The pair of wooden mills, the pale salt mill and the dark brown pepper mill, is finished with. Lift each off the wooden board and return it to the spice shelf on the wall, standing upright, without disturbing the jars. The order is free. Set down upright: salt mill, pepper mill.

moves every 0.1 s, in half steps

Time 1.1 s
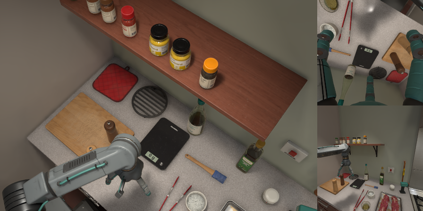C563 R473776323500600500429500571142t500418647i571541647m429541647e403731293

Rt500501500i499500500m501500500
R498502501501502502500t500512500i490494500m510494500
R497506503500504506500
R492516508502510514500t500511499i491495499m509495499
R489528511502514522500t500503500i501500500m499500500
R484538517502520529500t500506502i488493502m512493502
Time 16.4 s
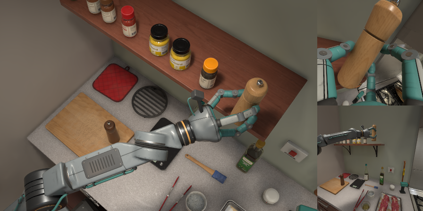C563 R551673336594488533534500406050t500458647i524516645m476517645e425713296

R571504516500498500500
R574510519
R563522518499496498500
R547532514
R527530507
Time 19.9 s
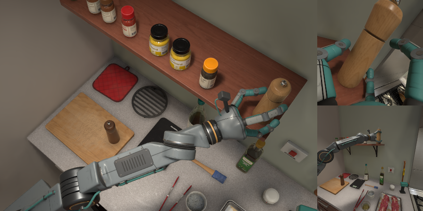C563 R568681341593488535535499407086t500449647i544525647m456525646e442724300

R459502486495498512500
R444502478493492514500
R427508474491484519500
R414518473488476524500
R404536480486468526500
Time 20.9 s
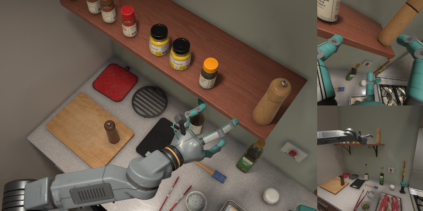C563 R535699336575518563564500423114t500435647i556533647m444533646e412707287

R419608516497464511500
R424612518498464509500
R427616520500466508500
R429616521500466508500
R432618523502468506500
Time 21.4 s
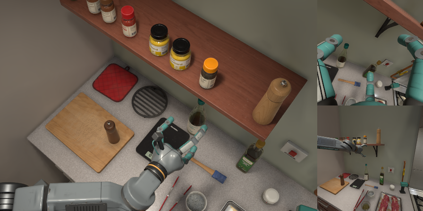C563 R517723341556522580581504442116t500434647i557533647m443533646e404704285

R432618523503468503500
R432618525505468503500
R432618525505468503500
R434618524507470502500
R434618524506470500500
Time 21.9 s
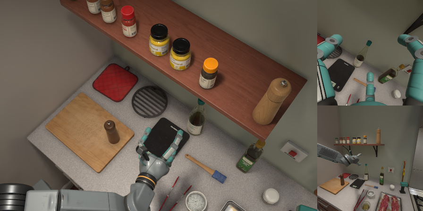C563 R502749346536520591592507462116t500434647i557533647m443533646e407705285

R432618525506470500500
R433618527506470500500
R433618527508472500500
R433616527508472500500
R433616527510472497500
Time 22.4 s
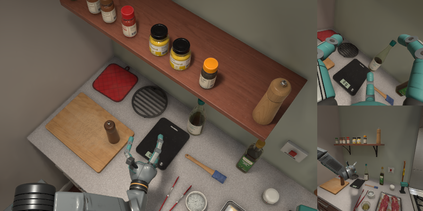C563 R487774351516514598598509482116t500434647i557533647m443533646e421710286

R431616529510472497500
R431616529510474497500
R431614529510474497500
R431614529510474497500
R433612528510476497500
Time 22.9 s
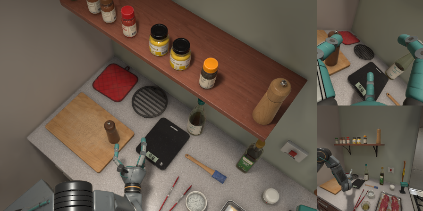C563 R471799357497506600600507502116t500434647i557533647m443533646e442723291

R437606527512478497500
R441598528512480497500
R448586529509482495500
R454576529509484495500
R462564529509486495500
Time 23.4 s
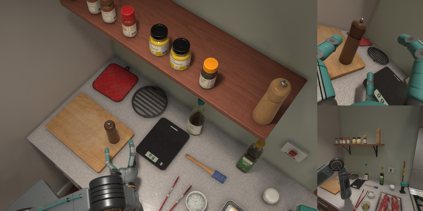C563 R459819363484499599599504516116t500434647i557533647m443533646e460743300

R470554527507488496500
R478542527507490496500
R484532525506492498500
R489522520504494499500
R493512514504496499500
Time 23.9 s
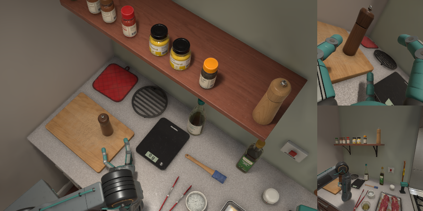C563 R453829369476494597597501525116t500434647i557533647m443533646e466755308

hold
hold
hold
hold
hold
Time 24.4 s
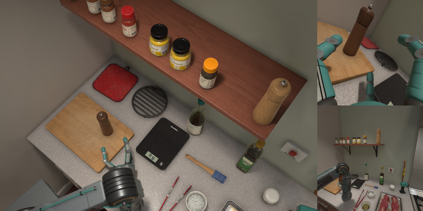C563 R453830370475493596597500525116t500434647i557533647m443533646e466756309

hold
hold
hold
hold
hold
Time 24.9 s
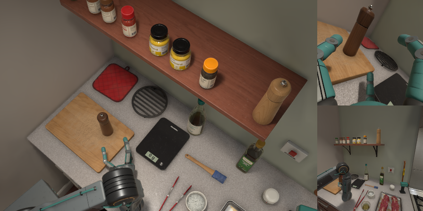C563 R453830370475493596597500525116t500434647i557533647m443533646e466756309

hold
R496500507
R490502515t500501500i499499500m501499500
R480506532
R470508550t500505500i496498500m504497500
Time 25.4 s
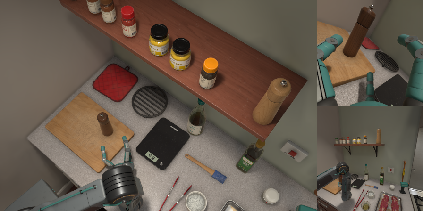C563 R452830372475493596597500525115t500435647i557533647m443533646e466757312

R463510564i496498501m505497501
R460510573i496498500m505498500
R458510576t500502500i496498500m505498500
R460508575t500507500m504498500
R467504569t500508500i496498500m504497500
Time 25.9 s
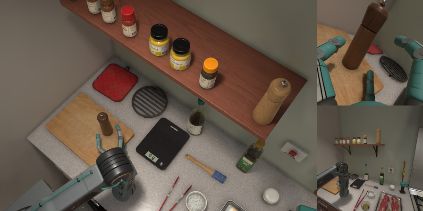C563 R443833388474493596597500526102t500441647i551530647m450529646e460759328

R472500559t500507500i496498500m504497500
R480498543t500506500i496497500m504497500
R489496528t500499500i496497500m505498500
R495496514t500499500i496497500m504498500
Rt500499500i496498500
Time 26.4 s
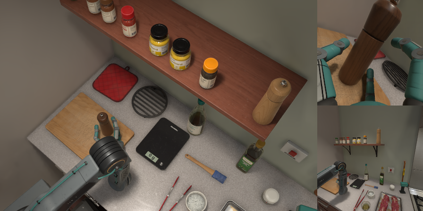C563 R439833397475493596597500526089t500447647i546526647m456526646e454759336

Rt500503500
Rt500502500i497499500m503498500
Rt500506500i491495499m509495499
Rt500503500i497498500m503498500
Rt500511500i492495500m508495500
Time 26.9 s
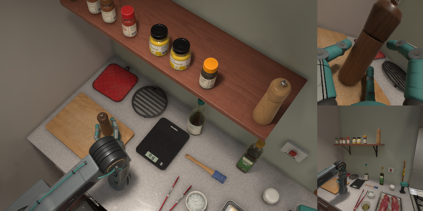C563 R439833397475493596597500525075t500452647i539522646m462522646e454759336

Rt500512500i490494500m510494500
Rt500512500i490494500m510494500
Rt500498500i490494500m510494500
Rt500500499i500499500m507494500
Rt500508498i496497498m504495498
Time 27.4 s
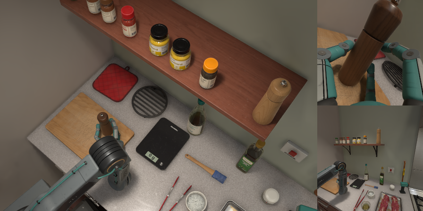C563 R439833397475493596597500525057t500456647i529517647m473518647e454759336

Rt500515497i490494496m509493496
Rt500519496i485491494m513490493
Rt500517496i487491495
Rt500518496i491491496m510489495
Ri495491497m507489497
Ri495490497m506489497
hold
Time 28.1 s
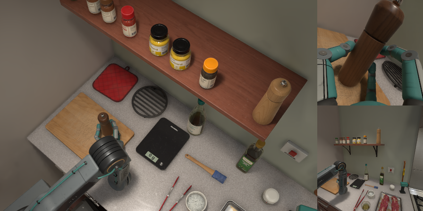C563 R439833397475493596597500525048t500459647i521516644m478518644e454759336

Ri496489497m505488497
hold
R500486500
R501470498m504487497
R508442492500504500500
R517416485500506500500i497489498
R529394478500508500500
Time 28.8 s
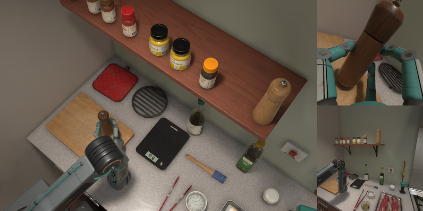C563 R441825397476493597597500524049t500458647i521516644m477517645e452751333

R539384469500508500500
R548380462500508500500i499489497m504487497
R553380459502510499500
R554382456502512499500
R556384454502512499500t500519495i500489498m503487497
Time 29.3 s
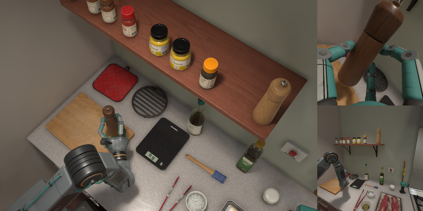C563 R451800389483493598599500517049t500458647i521515644m477517645e442729316

R556386454500514500500
R558386453500514500500
R556386454500514500500i501488499
R556386454502516499500
R555386452502516499500
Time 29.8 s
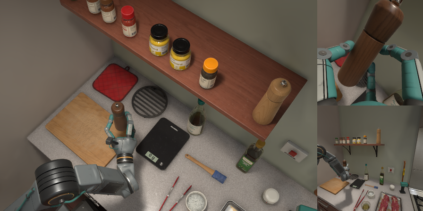C563 R464776379493493600600500507049t500458647i522515645m477517645e427715301

R557386451502516499500
R557386451500518500500m502487498
R557386451500518500500
R557386451502520499500
R559388451502520499500
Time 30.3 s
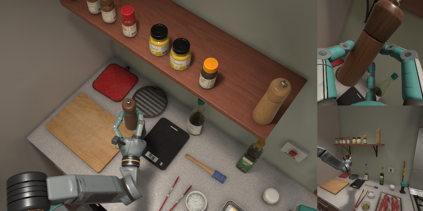C563 R477752369506493600600499494049t500458647i522515645m477516645e413707291

R559388451502520499500
R559388451500520500500
R557388451500520500500
R557388451502522499500
R557388449501522498500
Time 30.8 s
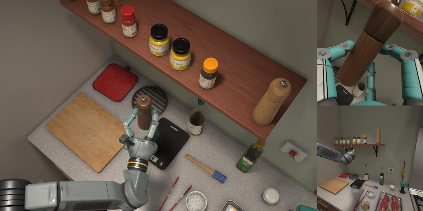C563 R489730360519493598598499481049t500457647i522515645m477516645e405705287

R559390451502522499500
R561390450502524499500
R562390452502524499500
R564392454502526499500
R569394455502526499500
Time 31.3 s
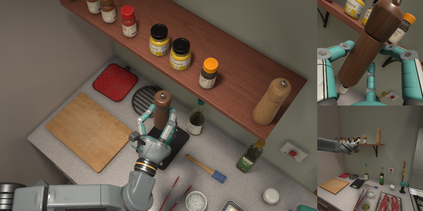C563 R503706349534492594594499465049t500457647i522515645m477516645e403704285

R574398459502528499500
R576404465501528498500
R577414471501528498500
R577424477502528499500
R574436484502526499500
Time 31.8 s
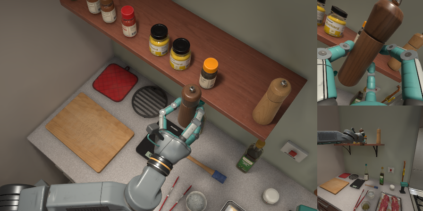C563 R521684341554492584584498446049t500457647i522515645m477516645e411706285

R570448489500522500500
R562458493499520498500
R555468497501518498500
R544474501502514499500
R534480501502512499500
